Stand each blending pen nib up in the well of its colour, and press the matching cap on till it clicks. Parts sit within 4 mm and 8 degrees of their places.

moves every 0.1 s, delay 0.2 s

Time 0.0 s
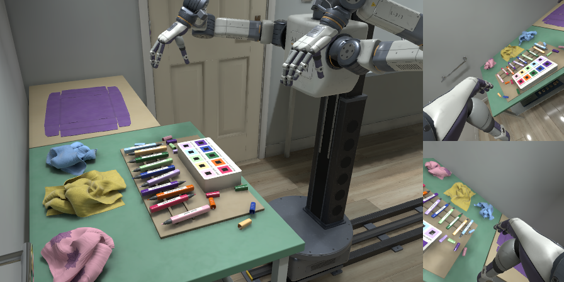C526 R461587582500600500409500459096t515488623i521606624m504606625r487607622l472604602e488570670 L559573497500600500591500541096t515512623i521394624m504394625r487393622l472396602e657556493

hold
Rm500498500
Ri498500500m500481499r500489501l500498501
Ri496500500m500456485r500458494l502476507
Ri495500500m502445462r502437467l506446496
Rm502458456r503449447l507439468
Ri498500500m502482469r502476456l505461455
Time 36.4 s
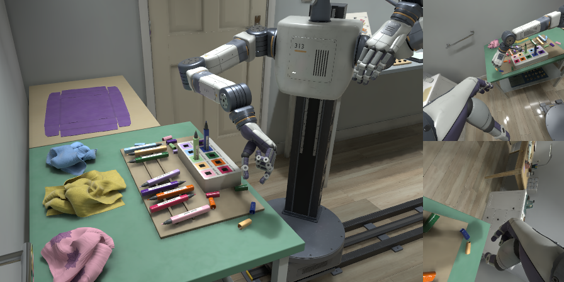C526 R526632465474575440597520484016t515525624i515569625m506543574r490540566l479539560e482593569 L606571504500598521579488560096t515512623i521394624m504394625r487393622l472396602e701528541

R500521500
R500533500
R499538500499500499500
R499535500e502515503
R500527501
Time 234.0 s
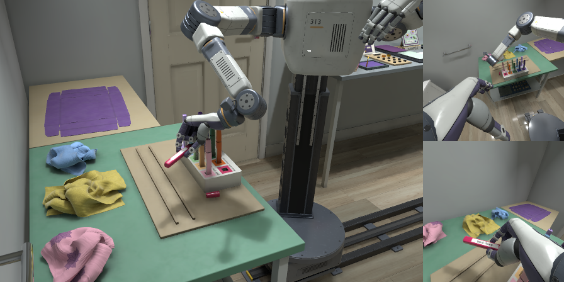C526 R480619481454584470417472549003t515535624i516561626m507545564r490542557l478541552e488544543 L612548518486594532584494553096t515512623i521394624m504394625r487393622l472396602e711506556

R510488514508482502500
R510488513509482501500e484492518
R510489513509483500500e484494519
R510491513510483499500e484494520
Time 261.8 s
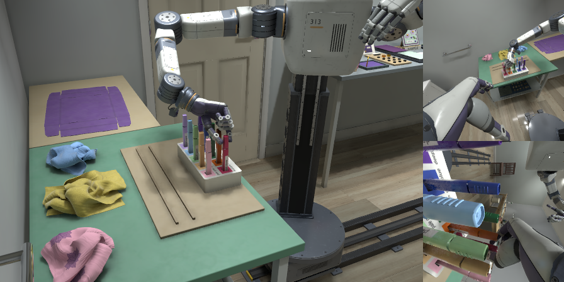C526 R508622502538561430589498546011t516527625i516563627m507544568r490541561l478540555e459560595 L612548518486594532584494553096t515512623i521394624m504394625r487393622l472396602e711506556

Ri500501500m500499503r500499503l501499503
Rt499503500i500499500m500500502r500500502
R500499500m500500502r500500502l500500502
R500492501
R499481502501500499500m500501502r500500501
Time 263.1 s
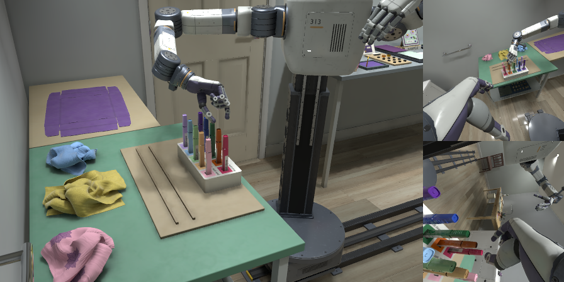C526 R502608513533575443594482529016t515525625i515569626m507544575r490540566l479539560e458556609 L612548518486594532584494553096t515512623i521394624m504394625r487393622l472396602e711506556

R488497523517510496500
R488498523518510496500
R489498523518510496500
R488498522517510496500
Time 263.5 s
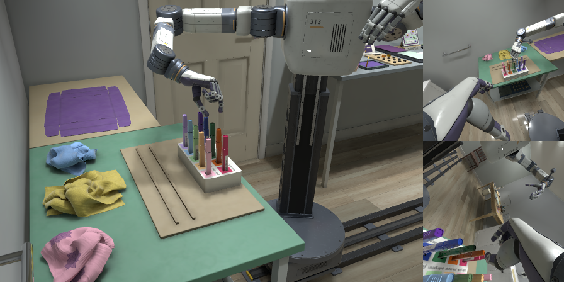C526 R497607523530586458595471509016t515525625i515569626m507544575r490540566l479539560e459556617 L612548518486594532584494553096t515512623i521394624m504394625r487393622l472396602e711506556

R488498523517510496500
R488498523517510496500
R488499522517510496500
R488500522517510496500e502500514
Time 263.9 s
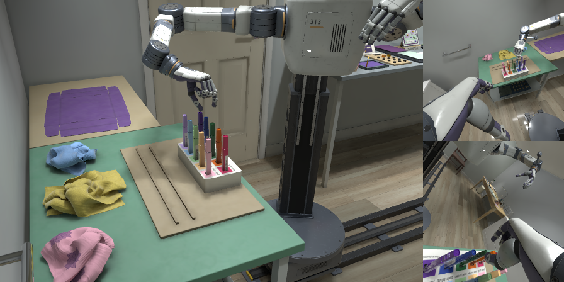C526 R493607533530592476593466488016t515525625i515569626m507544575r490540566l479539560e460554624 L612548518486594532584494553096t515512623i521394624m504394625r487393622l472396602e711506556

R489501520515508496500e503501512
R491502515511506497500
R495502510508504498500
R498501504
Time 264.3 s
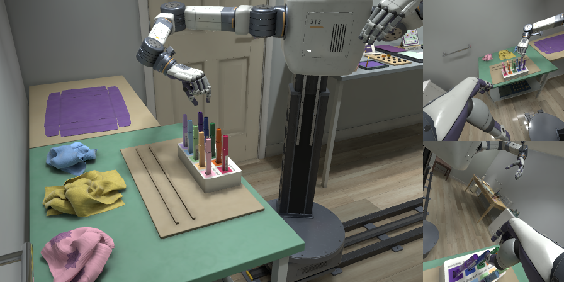C526 R488607543533594493589466469016t515525625i515569626m507544575r490540566l479539560e461554629 L612549518486594532584494553096t515512623i521394624m504394625r487393622l472396602e711506556

hold
hold
hold
Rt501500500
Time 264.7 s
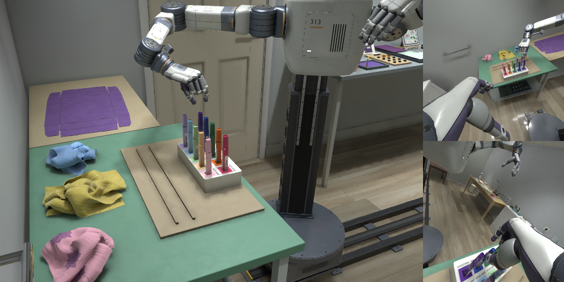C526 R487607544534594497587467464016t515525625i515569626m507544575r490540566l479539560e461554629 L612548518486594532584494553096t515512623i521394624m504394625r487393622l472396602e711506556

Rt515507500i500511500m499500502r500500501
Rt540524492i500534497m498511532r499500517l500499506
Rt550544476i504556485m495555551r496526548l497508529
Rt536557461i508556476m497599529r493578546l487542544
Rt502558455i509537478m500597494r493598516l481574525
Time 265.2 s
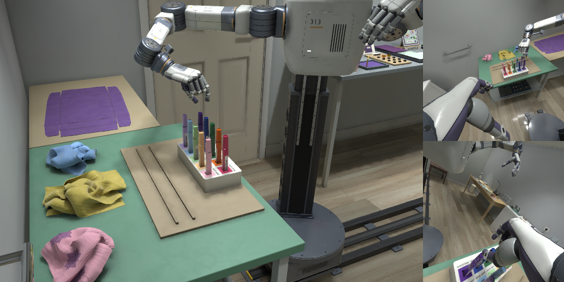C526 R487607544534594497587467465015t532532625i515582626m506543583r490539570l479539561e461554629 L612548518486594532584494553096t515512623i521394624m504394625r487393622l472396602e711506556

Rt487539469i508516488r496578485l482571499
Rt491517486i504507494m502512491r500526487l492537488
Rt497501500i499494507m500493506r501504496l498509494
Rt499485510i491463524m499452521r501475513l500496502
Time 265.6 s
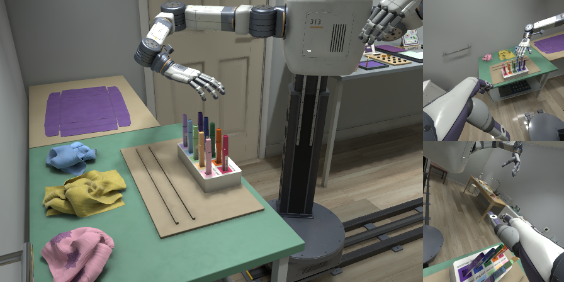C526 R487607544534594497587467465028t559601575i525639602m504650605r482639604l459612595e461554629 L612548518486594532584494553096t515512623i521394624m504394625r487393622l472396602e711506556

Rt490471514i490430527m500411500r504429508l506465511
Rt478460508i495421515m502410467r506408474l516432494
Rt468458496i500447502m503445450r505433453l518433466
Rt476471492i501477497r503473457l507460460
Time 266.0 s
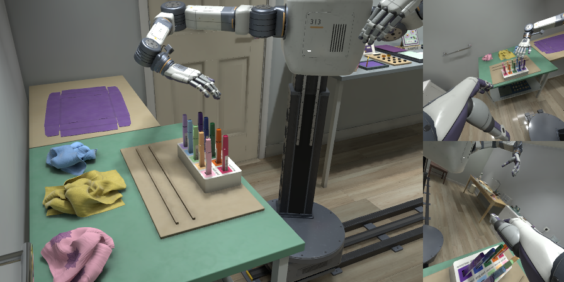C526 R487607544534594497587467465000t552583587i516590628m504577620r486587619l463593603e461554629 L612548518486594532584494553096t515512623i521394624m504394625r487393622l472396602e711506556

Rt485482494i500494499l505490474
Rt493493498m500499496r501499493l503500492
R500502500t497497499i500497499r500500495l501500496
R500512500t498498499i501496499l501501496
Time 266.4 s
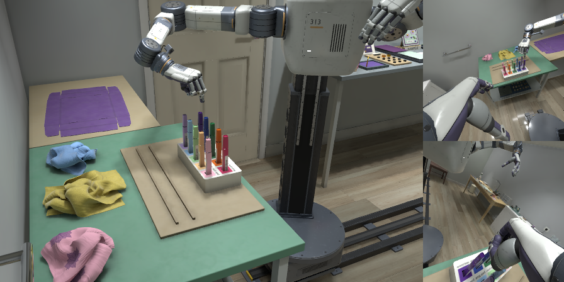C526 R487607544534594497587467465000t524547581i517553626m506544576r490540570l477538564e461554629 L612548518486594532584494553096t515512623i521394624m504394625r487393622l472396602e711506556

R501523500
R501523500
R500516500
R499512500
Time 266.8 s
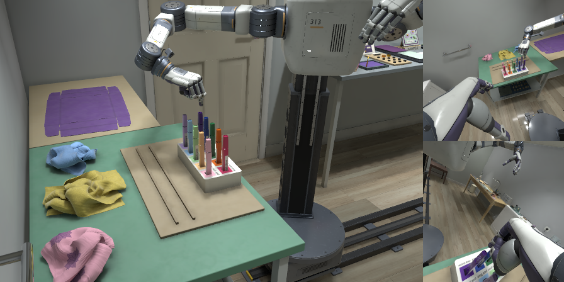C526 R487613544535594497587467465000t521544580i517549625m506543574r490540566l478539559e461554627 L612548518486594532584494553096t515512623i521394624m504394625r487393622l472396602e711506556

R499511500
R499511501
R498513502i500497499
R496513502
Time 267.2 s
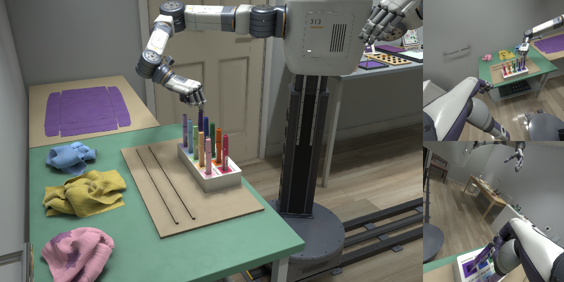C526 R487617544535594496587466465000t521544580i517551625m506543574r490540566l478539559e460554626 L613548518486594531584495553096t515512623i521394624m504394625r487393622l472396602e711506556

R494512502i500494498
R494512502
R494512502
R494512502
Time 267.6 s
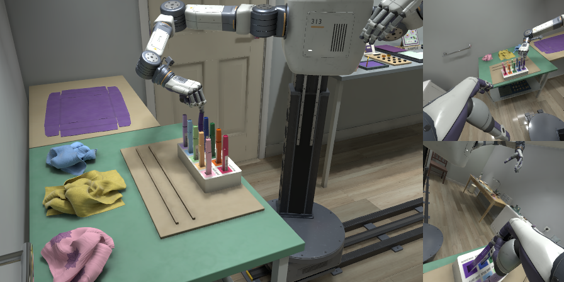C526 R487617545536593496587465465000t521544580i516554626m506543574r490540566l478539559e460554626 L613548519486594531584495553096t515512623i521394624m504394625r487393622l472396602e711506556

R494511501
R498503500i501489497
R502495498i502488496
R503490497i502488496
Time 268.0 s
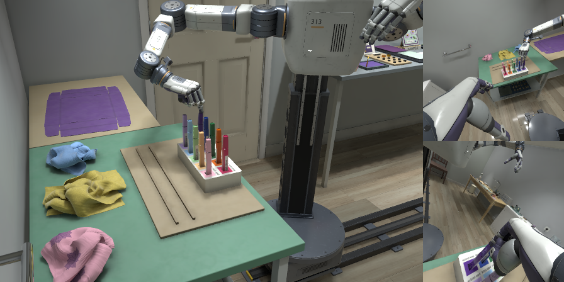C526 R486617545536593496587465465000t521544580i516556627m506543574r490540566l478539559e460554626 L613548519486594531584495553096t515512623i521394624m504394625r487393622l472396602e711506556

R503487498i501493497
R503490500i500499500
Rt500501500i500501500
R500499500i500502501
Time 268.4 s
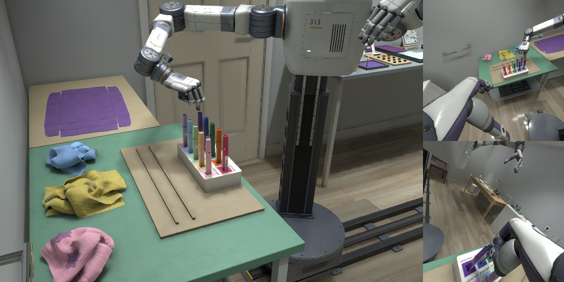C526 R487613544535594497587467465000t521543580i518543623m506543574r490540566l478539559e461554627 L612548518486594532584494553096t515512623i521394624m504394625r487393622l472396602e711506556

hold
hold
Ri499502501
Ri499502501
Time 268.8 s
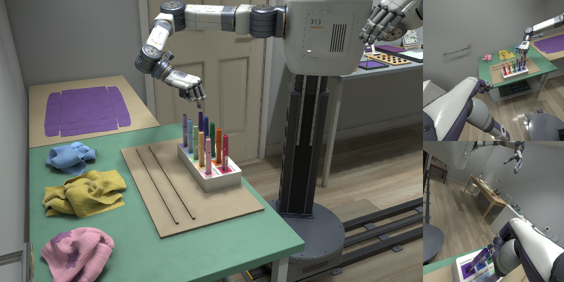C526 R487613545534594497587467465000t521544580i518545624m506543574r490540566l478539559e461553627 L612548518486594532584494553096t515512623i521394624m504394625r487393622l472396602e711506556

hold
R501500498i500502501
R505501488
R510502478
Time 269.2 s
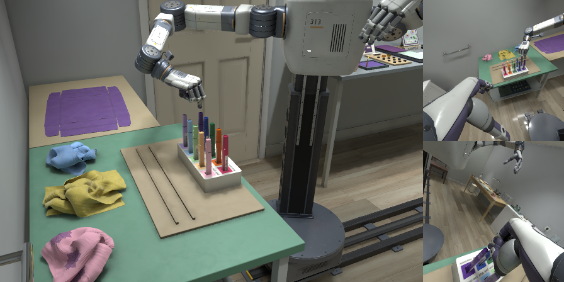C526 R487613545534594497587467465000t521544580i517547624m506543574r490540566l478539559e461553627 L612548518486594532584494553096t515512623i521394624m504394625r487393622l472396602e711506556

R512502472
R512503473
R508506483
R503509495
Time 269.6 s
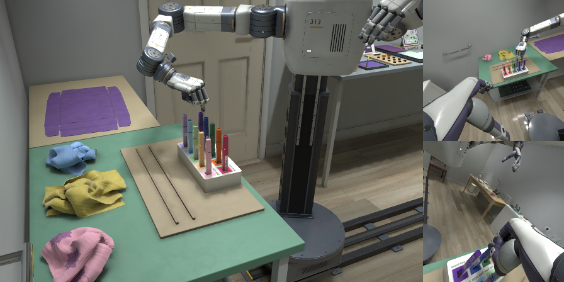C526 R491613536535594497587467465000t521544580i518547624m506543574r490540566l478539559e459555618 L612548518486594532584494553096t515512623i521394624m504394625r487393622l472396602e711506556

R499511501
R499511501
R499511501
R498513501
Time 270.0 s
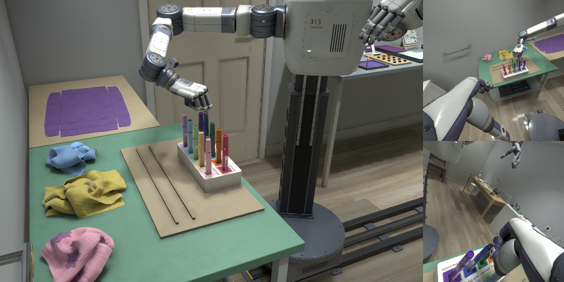C526 R492616533535594496587466465000t521544580i517548625m506543574r490540566l478539559e459555616 L612548518486594531584494553096t515512623i521394624m504394625r487393622l472396602e711506556

R496513502
R495512503501500501500i500497499
R494512503i500496499
R494512502i500495498
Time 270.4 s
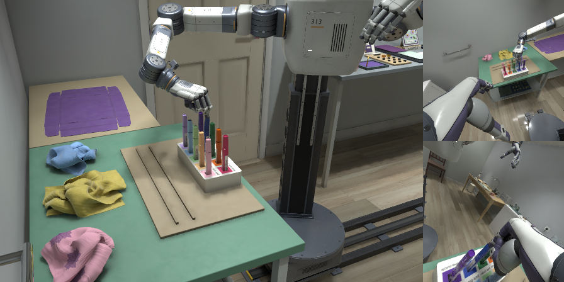C526 R492617533535593496587465465000t521544580i517552626m506543574r490540566l478539559e459555616 L613548519486594531584495553096t515512623i521394624m504394625r487393622l472396602e711506556

R494512502i501494498
R495510502i501493498
R499503500i502488496
R503495498i502487496
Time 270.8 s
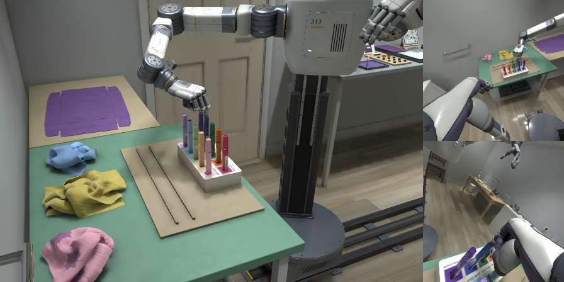C526 R490617534536593495587465465000t521544580i516555627m506543574r490540566l478539559e459555616 L613548519486594531584495553096t515512623i521394624m504394625r487393622l472396602e711506556

R504490498i502489496
R505487497i501496499
R508491489i499503501
R511497479
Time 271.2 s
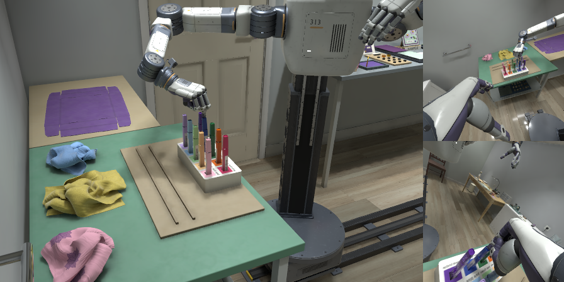C526 R491614533535594497587467464000t521544580i518543623m506543574r490540566l478539559e459555617 L612549518486594532584494553096t515512623i521394624m504394625r487393622l472396602e711506556

R513501472i499504501
R512503473
R508506483
R503509494
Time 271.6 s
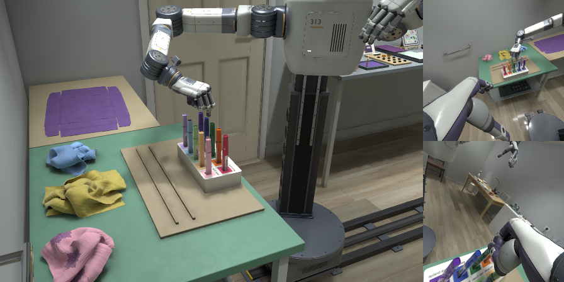C526 R496613525534594497587467465000t521544580i517547624m506543574r490540566l478539559e458557608 L612548518486594532584494553096t515512623i521394624m504394625r487393622l472396602e711506556

R500511501
R499511502
R498511501i499504502
R497513501i500499500
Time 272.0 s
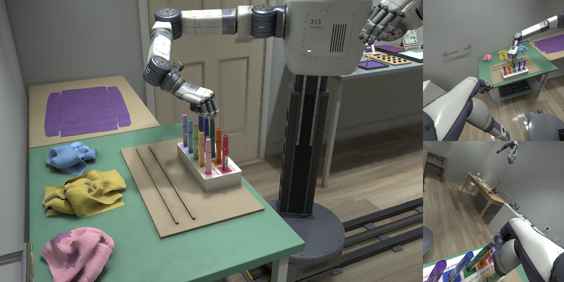C526 R497616522535594496587466465000t521544580i517548624m506543574r490540566l478539559e458557606 L612548518486594531584494553096t515512623i521394624m504394625r487393622l472396602e711506556

R496513501i501496499
R496512502i501492498
R495512502
R495512502i501491497
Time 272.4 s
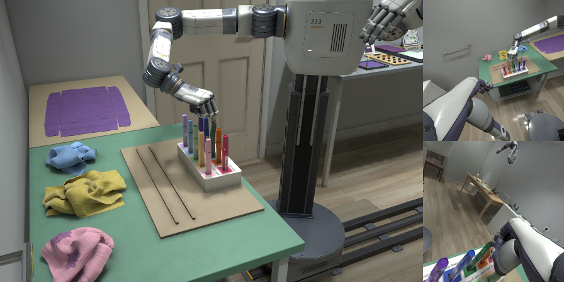C526 R497617522535593495587465465000t521544580i516554626m506543574r490540566l478539559e458557606 L613548519486594531584495553096t515512623i521394624m504394625r487393622l472396602e711506556

R495512503
R495511503i501492498
R499504501
R503495498
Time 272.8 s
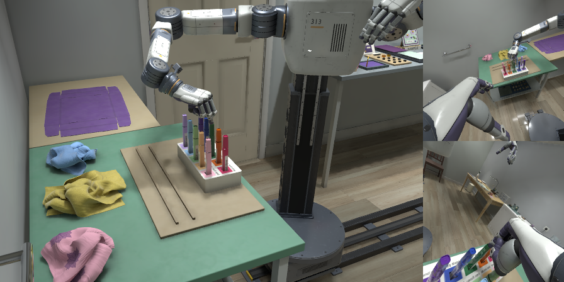C526 R496617522535593495587465465000t521544580i517548625m506543574r490540566l478539559e458557607 L613548519486594531584495553096t515512623i521394624m504394625r487393622l472396602e711506556

R504490497
R504487496i500499500
R507492489i500503501
R512497480i499504501
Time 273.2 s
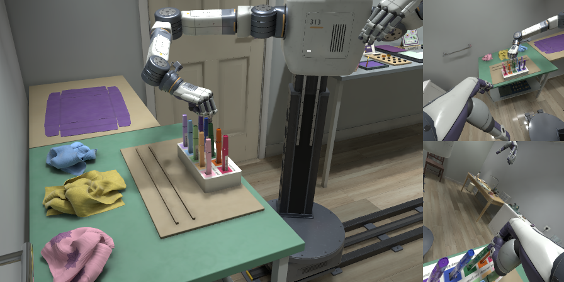C526 R496614522534594497587467464000t521544580i518544623m506543574r490540566l478539559e458557607 L612549518486594532584494553096t515512623i521394624m504394625r487393622l472396602e711506556

R513501473e501500474 Le500499500
R512503472i500501500
R507506482i500498500
R503510495
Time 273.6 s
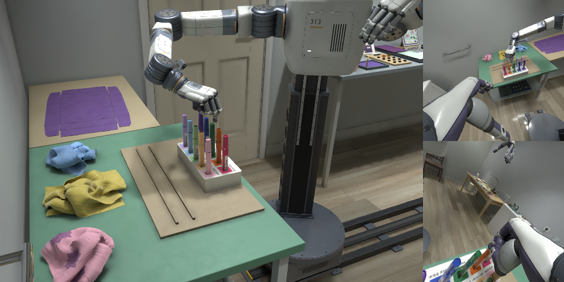C526 R501613513534594497587467465000t521544580i517548624m506543574r490540566l478539559e459557597 L612548518486594531584494553096t515512623i521394624m504394625r487393622l472396602e711505556

R500511501
R499511501i500501501
R499511501
R498513501i500501500
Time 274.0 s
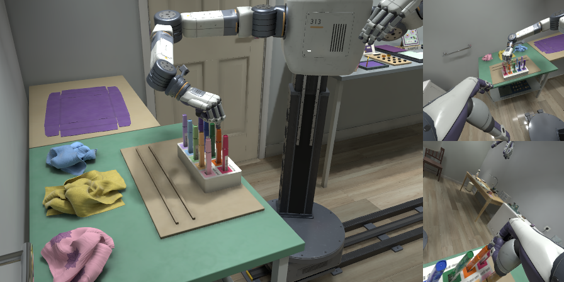C526 R502616511535594496587466464000t521544580i517546624m506543574r490540566l478539559e459558595 L612548518486594531584494553096t515512623i521394624m504394625r487393622l472396602e711505556

R497513502
R495513502i500501500
R494512503i499500500
R494512503
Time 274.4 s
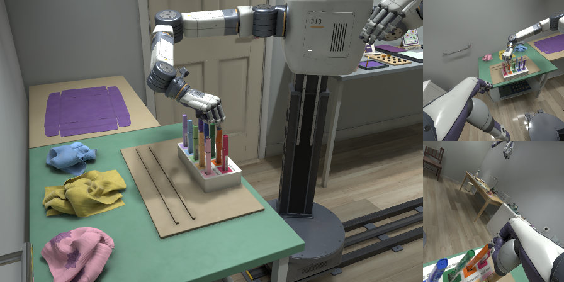C526 R502617511535594495587466465000t521544580i517548624m506543574r490540566l478539559e459558595 L613548519486594531584495553096t515512623i521394624m504394625r487393622l472396602e711505556

R495512502i500499500
R496510502i500499500
R499503500
R503495498i501496499
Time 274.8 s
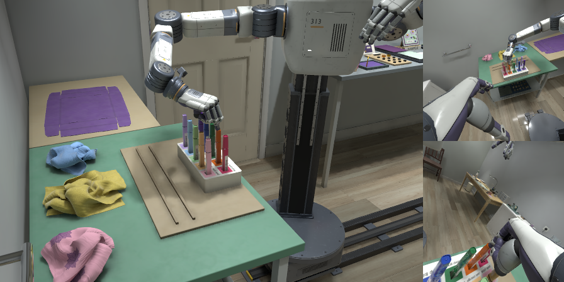C526 R500617511535593495587465465000t521544580i517551625m506543574r490540566l478539559e459558596 L613548519486594531584495553096t515512623i521394624m504394625r487393622l472396602e711505556

R505490497i501495498
R504487498
R502490500i499500500
Ri500500501
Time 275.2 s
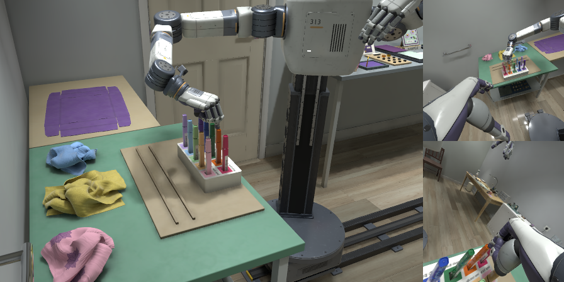C526 R501614510534594497587467464000t521544580i518547624m506543574r490540566l478539559e459558596 L612549518486594532584494553096t515512623i521394624m504394625r487393622l472396602e711505556

hold
R500501500i500501500
Ri500501500
R506501489i500499500
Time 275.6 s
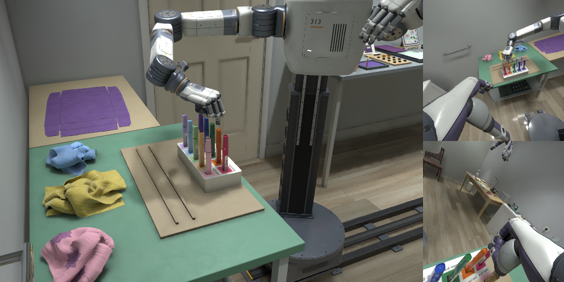C526 R502612511534594496587467464000t521544580i518546624m506543574r490540566l478539559e459558596 L612548518486594532584494553096t515512623i521394624m504394625r487393622l472396602e711505556

R516503468
R519506463i500499500
R511510477i500501500
R502511494
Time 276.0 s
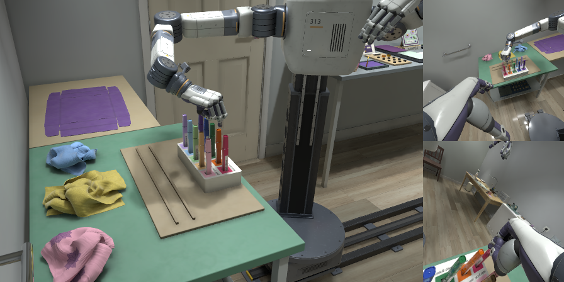C526 R506613503534594496587467465000t521544580i518546624m506543574r490540566l478539559e461559586 L612548519486594531584494553096t515512623i521394624m504394625r487393622l472396602e711505556

R499511502
R499510503
R498513502
R497514501i499502501
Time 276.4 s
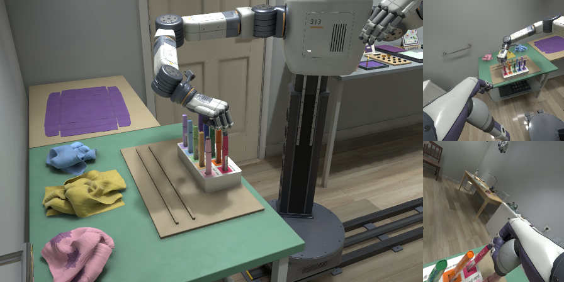C526 R507616500535594496587466465000t521544580i518546624m506543574r490540566l478539559e461560584 L612548518486594531584494553096t515512623i521394624m504394625r487393622l472396602e711505556

R496513501i499502501
R494513503i499502501
R494513503i500498499
R494513503
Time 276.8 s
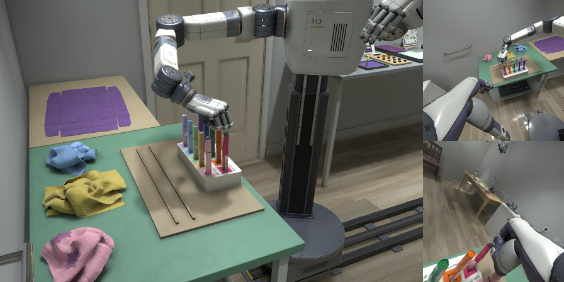C526 R507617500535594495587466465000t521544580i516552626m506543574r490540566l478539559e461560585 L613548518486594531584495553096t515512623i521394624m504394625r487393622l472396602e711505556

R495513502i501495499
R497508501i501495498
R502499499i501494498
R504493498i501494498
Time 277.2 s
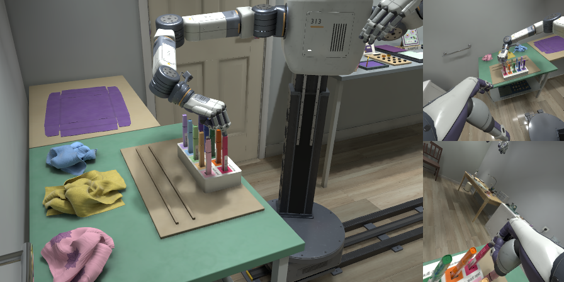C526 R505617500535593495587465465000t521544580i517552626m506543574r490540566l478539559e461560585 L613548519486594531584495553096t515512623i521394624m504394625r487393622l472396602e711505556

R504489498i501495498
R497488496i500499500
R484494492i500501501e502497491
R474499487e504499487
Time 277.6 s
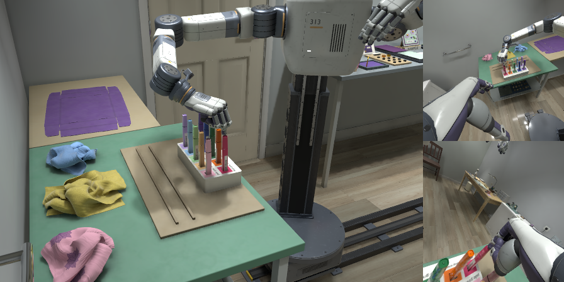C526 R506614500534594497587467464000t521544580i518546623m506543574r490540566l478539559e461560585 L612549518486594532584494553096t515512623i521394624m504394625r487393622l472396602e711505556

R470502486i500501500e504499485
R476506489e504501486
R487507494e503503494
R498509499
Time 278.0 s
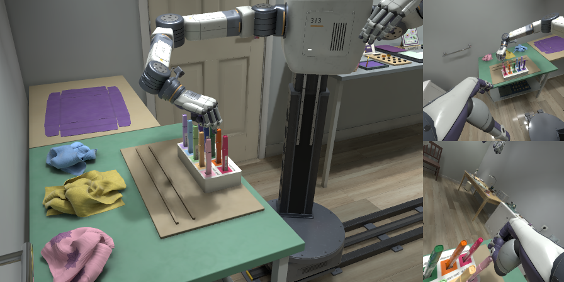C526 R496614495534594496587467464000t521544580i518546624m506543574r490540566l478539559e463559580 L612549518486594532584494553096t515512623i521394624m504394625r487393622l472396602e711506556

R500512501
R499512501
R498512501
R497514501i499502501
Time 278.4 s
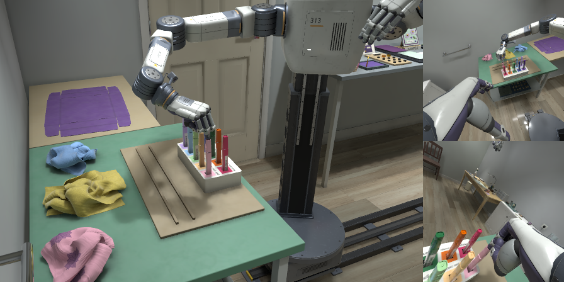C526 R495616494535594496587466465000t521544580i518546624m506543574r490540566l478539559e463561578 L613548518486594532584494553096t515512623i521394624m504394625r487393622l472396602e711505556

R496513501
R495513502i499502501
R495513502
R495513502i500498499
